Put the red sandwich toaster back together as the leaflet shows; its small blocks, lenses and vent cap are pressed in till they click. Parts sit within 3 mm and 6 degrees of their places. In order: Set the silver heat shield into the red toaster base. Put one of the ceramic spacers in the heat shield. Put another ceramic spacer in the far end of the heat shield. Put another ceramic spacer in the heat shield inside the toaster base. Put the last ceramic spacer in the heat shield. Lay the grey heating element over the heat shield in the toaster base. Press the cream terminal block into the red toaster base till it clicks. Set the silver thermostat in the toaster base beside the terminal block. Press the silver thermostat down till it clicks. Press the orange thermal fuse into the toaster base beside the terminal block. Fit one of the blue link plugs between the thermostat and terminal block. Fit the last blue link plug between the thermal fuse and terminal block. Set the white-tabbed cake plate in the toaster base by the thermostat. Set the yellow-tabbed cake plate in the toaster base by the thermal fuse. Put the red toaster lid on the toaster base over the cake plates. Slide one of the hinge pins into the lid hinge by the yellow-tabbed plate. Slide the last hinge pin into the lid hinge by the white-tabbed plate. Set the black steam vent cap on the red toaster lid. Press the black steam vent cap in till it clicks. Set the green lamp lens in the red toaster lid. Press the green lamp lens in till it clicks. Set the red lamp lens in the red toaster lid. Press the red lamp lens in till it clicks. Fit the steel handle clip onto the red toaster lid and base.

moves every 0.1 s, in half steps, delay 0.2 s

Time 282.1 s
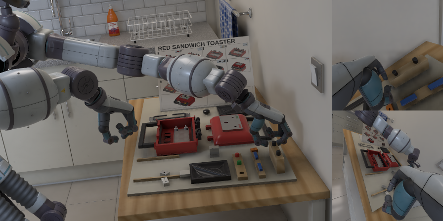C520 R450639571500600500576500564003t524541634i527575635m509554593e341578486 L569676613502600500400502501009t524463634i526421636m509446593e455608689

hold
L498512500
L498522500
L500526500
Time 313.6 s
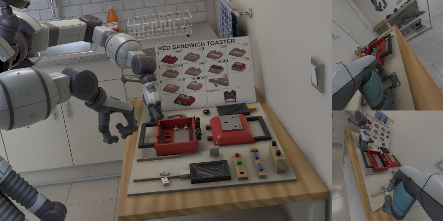C520 R450639571500600500576500564003t524541634i527575635m509554593e341578486 L468682707507600500469502595025t524473633i525411636m509444579e394596819

L508496501500500502500m500500508
L512496503500500504500m500500507
L516498505498500504500
L520500505498500504500m500500503e512492495
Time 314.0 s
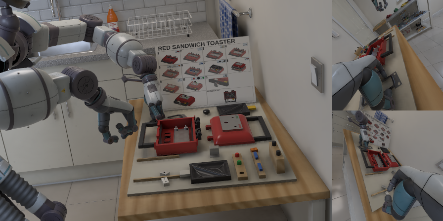C520 R450639571500600500576500564003t524541634i527575635m509554593e341578486 L469681707506600500469502595025t524473633i525410636m509445588e394595818

L524500506500502506500e517494493
L524498504500502506500
L520502505498500504500
L514504505498500502500
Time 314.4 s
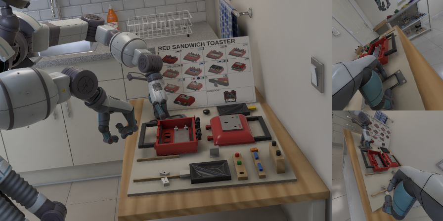C520 R450639571500600500576500564003t524541634i527575635m509554593e341578486 L473681708502600499470502595025t524473633i525410636m509446592e397595817

L508502503500500502500
hold
hold
hold
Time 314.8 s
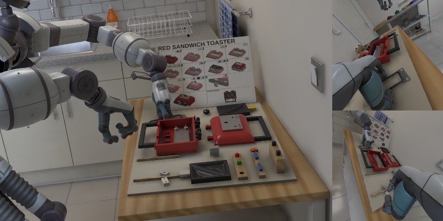C520 R450639571500600500576500564003t524541634i527575635m509554593e341578486 L475682709500600498470502595025t524473633i525410636m509446592e398596816

L500502500t500497500i500503500
Lt500495500i500505500
L500502500i500505500
L500500500t500501500i501505500
L500488500t500500499i501503498
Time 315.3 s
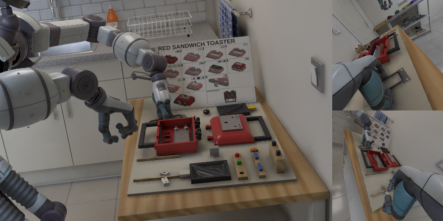C520 R450639571500600500576500564003t524541634i527575635m509554593e341578486 L475682709500600498470502595022t524471633i525413636m509446592e399596816

L500472500t500498499i500504498m500500498
L500456500t500495499m500500497
L500448496t500495499i500504499m500500496
L505444480500496500500i500503499m500500497e508478499
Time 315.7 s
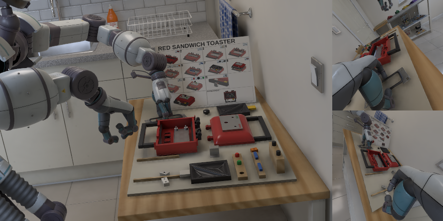C520 R450639571500600500576500564003t524541634i527575635m509554593e341578486 L476679709500600498470502595021t524472633i525415635m509445592e398595816

L511446465500492498500t500497499i500503499m500500497e519480491
L511464467500488496500t500501501i500500501m500500505e515486493
L505488482500490498500t500498501i500503502m500500505
Lt500497501
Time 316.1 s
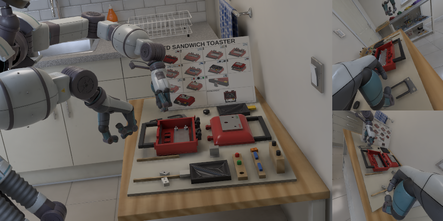C520 R450639571500600500576500564003t524541634i527575635m509554593e341578486 L477667705501600498467502594013t524466632i526419634m509445588e399591816

L498500502t500496500i501505500
L500500500t500496500i501505500
Lt500497500i501505500
Li500505500
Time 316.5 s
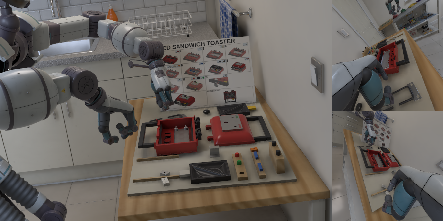C520 R450639571500600500576500564003t524541634i527575635m509554593e341578486 L477666703502600499463502593009t524464633i526422636m509445593e400590816

Lt499497500i500505500
Lt499497500i500505500
Lt500496500i501505500
Lt500495500i500505500
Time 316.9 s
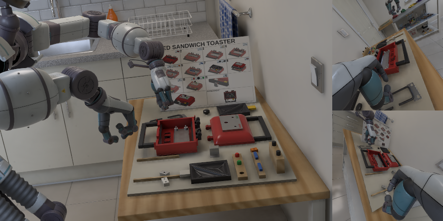C520 R450639571500600500576500564003t524541634i527575635m509554593e341578486 L478666702502600498463502593003t524460633i527429636m509445593e401590815

Lt500495500i500503500
L498510506500502500500t500502500i499492500
L495526516500506502500t500507500i498487500
L490538523500508502500t500511500i498485500
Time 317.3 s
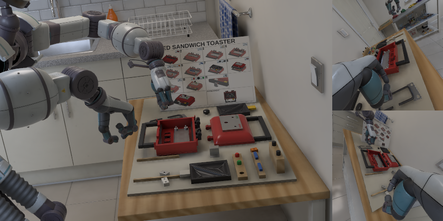C520 R450639571500600500576500564003t524541634i527575635m509554593e341578486 L477666703502600498463502593000t524455633i528434636m509445593e401590815

L492542525500508502500t500511500i498488500
L493540519500506502500t500511500i499489499
L495534512500504502500t500510501i499491499
L498526506t500506500
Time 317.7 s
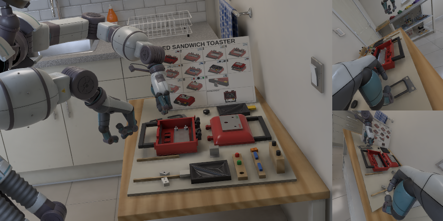C520 R450639571500600500576500564003t524541634i527575635m509554593e341578486 L476673707501600498468502595013t524465633i526418636m509445593e398593816

L500522502500502500500
L500518500
L500514500
L500510500
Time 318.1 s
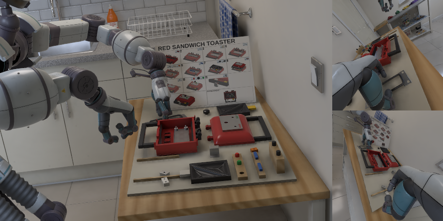C520 R450639571500600500576500564003t524541634i527575635m509554593e341578486 L475679708500600498470502595026t524474634i525410635m509445593e398595816

L500508500e502494500
L500506500
L500504500
hold
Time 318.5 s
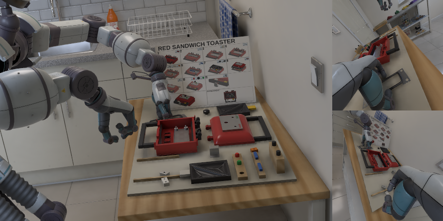C520 R450639571500600500576500564003t524541634i527575635m509554593e341578486 L475682709500600498470502595026t524474633i525410635m509445593e398596816

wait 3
L500502500
L500504500
L500504500
L500500500
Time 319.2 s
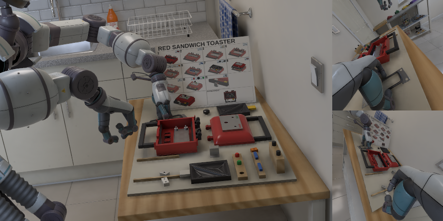C520 R450639571500600500576500564003t524541634i527575635m509554593e341578486 L475682709500600498470502595026t524474633i525410635m509445593e399596816

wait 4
Lt501500500
Lt500497500i500503500
Lt500495500i500504500
Li500504500
Lt500501500i500504501
Lt500500499i500501500
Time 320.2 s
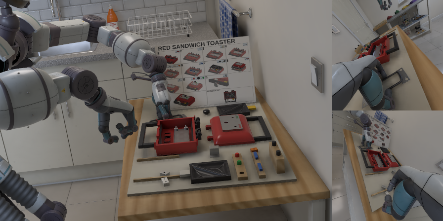C520 R450639571500600500576500564003t524541634i527575635m509554593e341578486 L475682709500600498470502595023t524472633i525412635m509445593e399596816

Lt500498499i500502499m500500498
Lt501495499i501503499m500500497
Lm500500496
hold
Li500504499
hold
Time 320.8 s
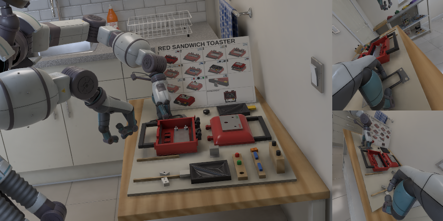C520 R450639571500600500576500564003t524541634i527575635m509554593e341578486 L475682709500600498470502595021t524471633i526414635m509445590e399596816

Lm500500499
hold
L500500500
L500498500
L500494500
L500490500
L500484500
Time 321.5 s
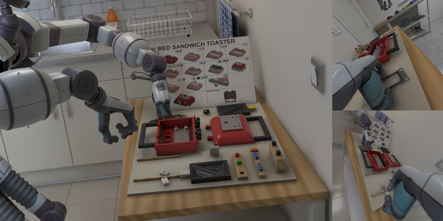C520 R450639571500600500576500564003t524541634i527575635m509554593e341578486 L475682709500600498470502595020t524470633i525414635m509445588e398596816

L500482500t500495499i501505498m500500499
L500484498
Lt500494499i501507498m500500498
L500498500
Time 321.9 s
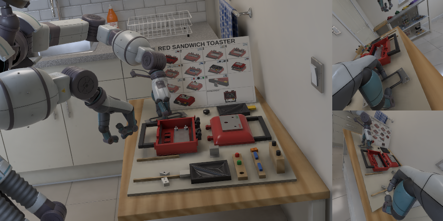C520 R450639571500600500576500564003t524541634i527575635m509554593e341578486 L475679709500600498470502595020t525470633i525414635m509445587e398595816

Lt500492498i501508498m500500498
hold
L500492500t500491497i501509497m500500498
L500480500t501490497i502510496m500500497
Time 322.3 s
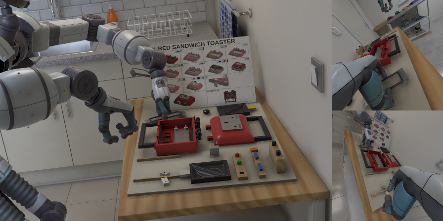C520 R450639571500600500576500564003t524541634i527575635m509554593e341578486 L475678709500600498470502595020t524470634i525415635m509445585e398594816

L500464500m500500497
L500450500t501489497m500499497
L503446490500496500500t500490497m500499497
L508454469498488498500e515482493
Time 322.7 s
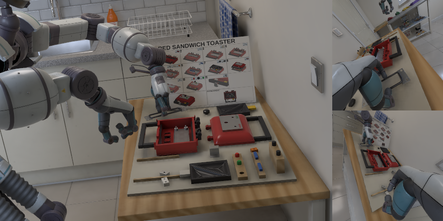C520 R450639571500600500576500564003t524541634i527575635m509554593e341578486 L475673708500600498470502595020t525470634i526415636m509445582e397593817

L513468455498478496500
L516484453498468496500m500500499
L514494451496464496500
L514498447494462494500
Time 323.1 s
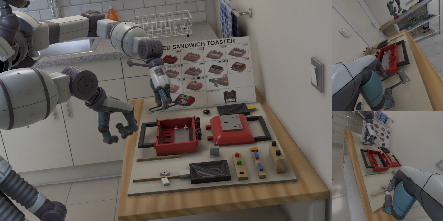C520 R450639571500600500576500564003t524541634i527575635m509554593e341578486 L477664702502600497459503591020t524470634i526415636m509444579e399590816

L514500443494462494500
L515502439494462494500
L517502439495462492500
L517504439495462492500e545538461
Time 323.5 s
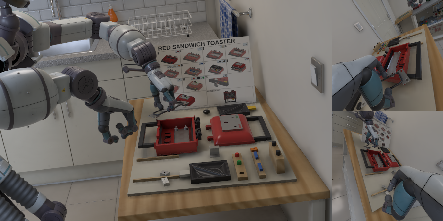C520 R450639571500600500576500564003t524541634i527575635m509554593e341578486 L481664690506600495435508576020t524470634i526415636m509444579e405592812

L517502439495462492500
L517500437497462492500
L519502437496462494500
L519502437496462494500
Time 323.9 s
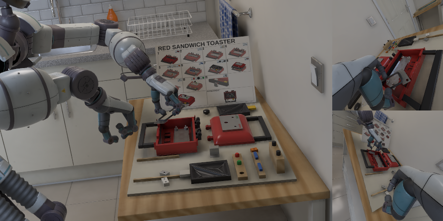C520 R450639571500600500576500564003t524541634i527575635m509554593e341578486 L485664677513599494417514555020t524470634i526415636m509444579e415600804

L517504439497460492500e558544422
L517504437497460492500e558542416
L517502439496462494500e557542410
L516504441498464494500e553540410
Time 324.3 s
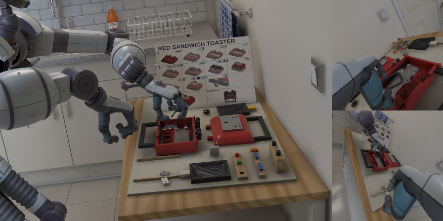C520 R450639571500600500576500564003t524541634i527575635m509554593e341578486 L489664664519598495406519528020t524470634i526415636m509444579e427610790

L514508451498470494500e540534419
L509516467498480496500e522530444
L503520482500488498500e513520465
hold
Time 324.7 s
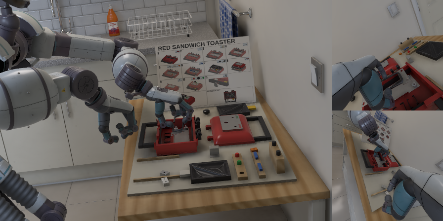C520 R450639571500600500576500564003t524541634i527575635m509554593e341578486 L492665653523597498403523505020t524470634i526415636m509444579e437618772

hold
hold
hold
hold
L500510500498500500500
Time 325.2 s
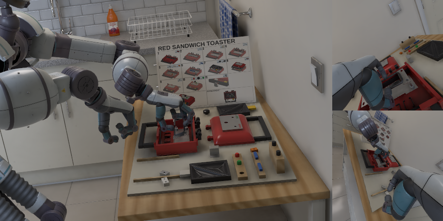C520 R450639571500600500576500564003t524541634i527575635m509554593e341578486 L493667651524597499403524501020t524470634i526415636m509444579e439620768

L502520500496500502500
L502526502494500504500
L500524502494500504500
hold
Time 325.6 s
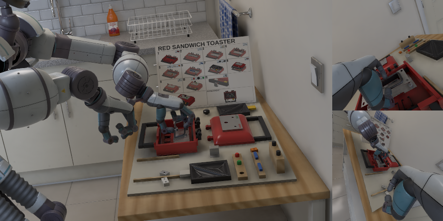C520 R450639571500600500576500564003t524541634i527575635m509554593e341578486 L493670651523597497403523501020t524470634i526415636m509444579e438622768

L500504500
hold
L500500500
hold
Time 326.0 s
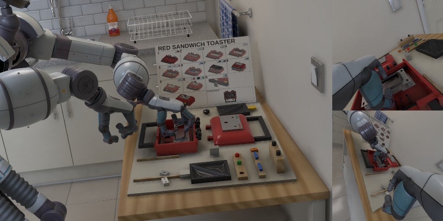C520 R450639571500600500576500564003t524541634i527575635m509554593e341578486 L493673651522597495402522500020t524470634i526415636m509444579e437624769

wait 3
L500502500498498500500
L500504500
L500506500
L500508500
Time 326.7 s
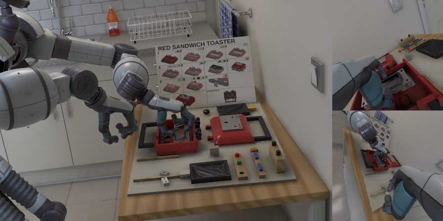C520 R450639571500600500576500564003t524541634i527575635m509554593e341578486 L493673651522597494402522499020t524470634i526415636m509444579e436624769

L500510500
L500508500
hold
hold
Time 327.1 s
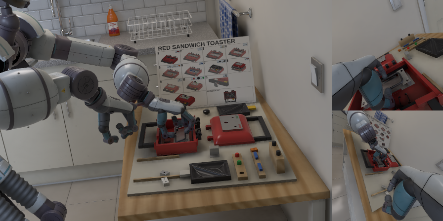C520 R450639571500600500576500564003t524541634i527575635m509554593e341578486 L493675651522597494402522499020t524470634i526415636m509444579e436625769

L498500500500500496500
L498502498501502492500e500498502
L498502498499502490500
L498504500499502490500t502491497i501509496
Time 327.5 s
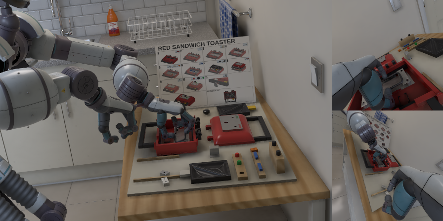C520 R450639571500600500576500564003t524541634i527575635m509554593e341578486 L493675651524597494403524500020t524470634i526415636m509444579e436626769

L498506502501500492500
L502500500500500502500
hold
hold
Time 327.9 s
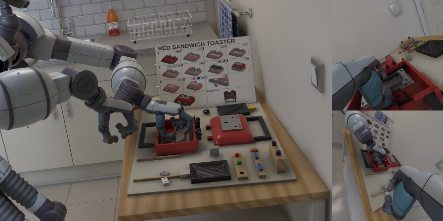C520 R450639571500600500576500564003t524541634i527575635m509554593e341578486 L492675651529595493404529501020t524469633i525414636m509444579e435626770

hold
L500498500
L500498500500498500500
Lt501494499i501507498
L498500500t500499500i500502500
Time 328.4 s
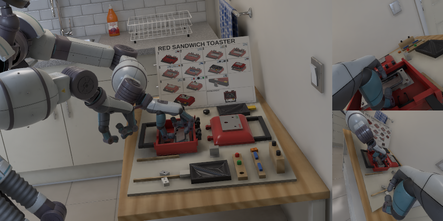C520 R450639571500600500576500564003t524541634i527575635m509554593e341578486 L493675651527596493404527501020t525470634i525414635m509444579e435626770

Lt500501500i500499500
hold
Lt500501500i500499500
Lt500502500i500498500
